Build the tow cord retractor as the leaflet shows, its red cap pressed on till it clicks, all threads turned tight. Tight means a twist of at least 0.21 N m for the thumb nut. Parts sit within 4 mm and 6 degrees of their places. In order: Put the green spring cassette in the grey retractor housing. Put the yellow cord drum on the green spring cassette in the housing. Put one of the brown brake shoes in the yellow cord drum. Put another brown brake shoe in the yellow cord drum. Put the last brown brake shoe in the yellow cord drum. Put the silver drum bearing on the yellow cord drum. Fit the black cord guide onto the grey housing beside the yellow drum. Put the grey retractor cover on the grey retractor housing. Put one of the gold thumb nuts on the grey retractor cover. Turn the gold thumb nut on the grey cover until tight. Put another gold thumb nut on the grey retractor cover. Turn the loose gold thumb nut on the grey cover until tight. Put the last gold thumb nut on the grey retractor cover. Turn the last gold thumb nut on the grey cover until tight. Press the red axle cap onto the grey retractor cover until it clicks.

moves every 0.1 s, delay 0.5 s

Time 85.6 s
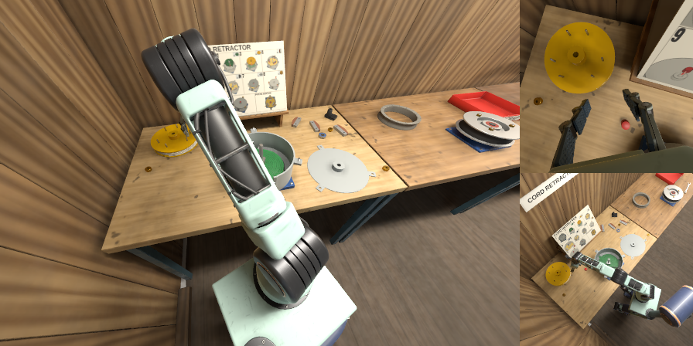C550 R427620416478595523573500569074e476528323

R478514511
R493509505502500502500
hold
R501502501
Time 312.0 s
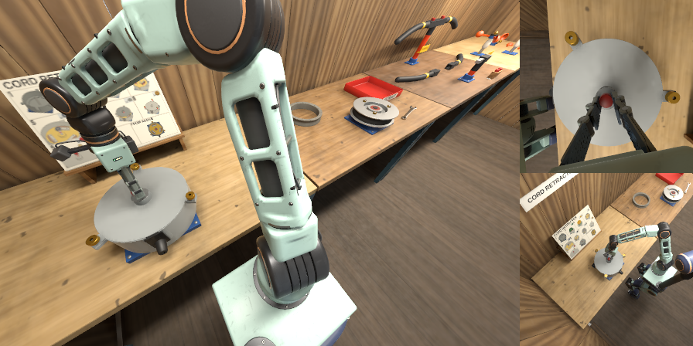C550 R411609323490599489427500569025e499510311

hold
hold
R500509501
R500505501
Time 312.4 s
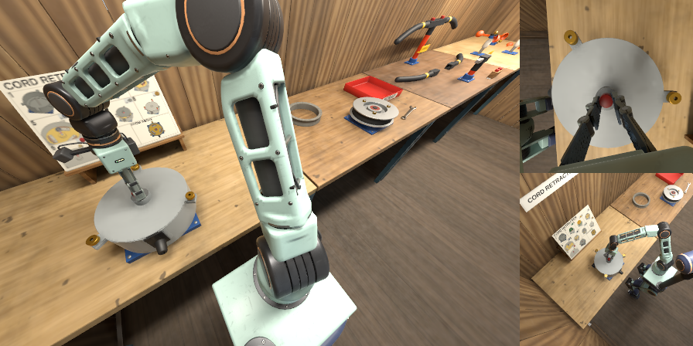C550 R410610323489599489427499569025e498510312

R500502501
R500498501
hold
hold
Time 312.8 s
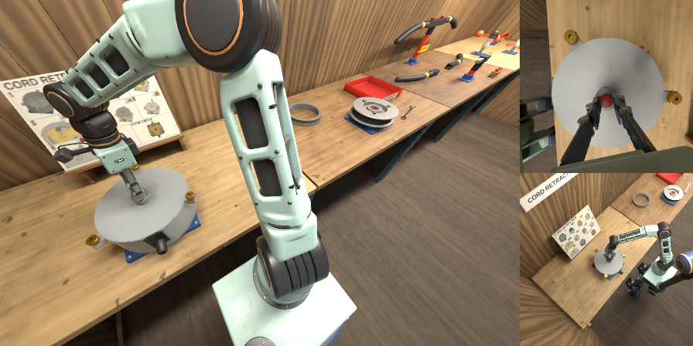C550 R410610323489599489427500568025e497510312

R500498501500500500535
hold
R500499500
hold
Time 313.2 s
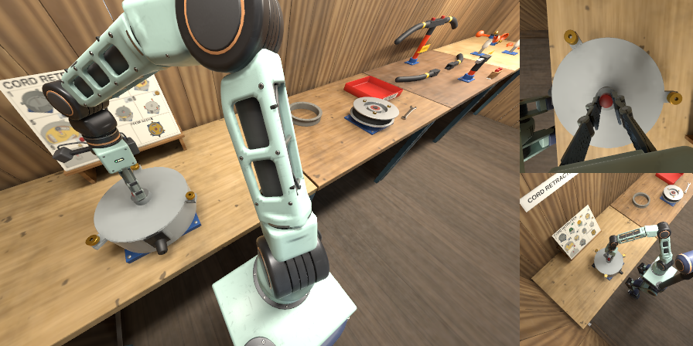C550 R411610323490599489427500568025e499510311

hold
hold
hold
hold
